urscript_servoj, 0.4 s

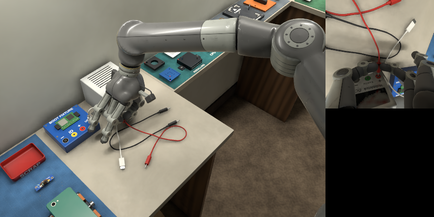R joints 39 72 70 70 154 -85 140, 741 8 32, 1 28 -96, 6 96 28, 3, tips 0 -16 158, 30 94 176, 0 10 160, -30 95 176. Torso joints 669. Camera 251 394 754, 43 -52 -74, -77 -64 0
servoj([0.6776, 1.2547, 1.2206, 1.2277, 2.6824, -1.4773, 2.4355])
rq_move(251)
set_thumb([0.000, -0.016, 0.158])
set_index([0.030, 0.094, 0.176])
set_middle([0.000, 0.010, 0.160])
set_ring([-0.030, 0.095, 0.176])
set_torso([0.669])

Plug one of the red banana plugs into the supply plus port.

servoj([0.6671, 1.2638, 1.2205, 1.2012, 2.6839, -1.4796, 2.4230])
rq_move(255)
set_thumb([0.000, -0.011, 0.155])
set_index([0.030, 0.095, 0.176])
set_middle([0.000, 0.001, 0.155])
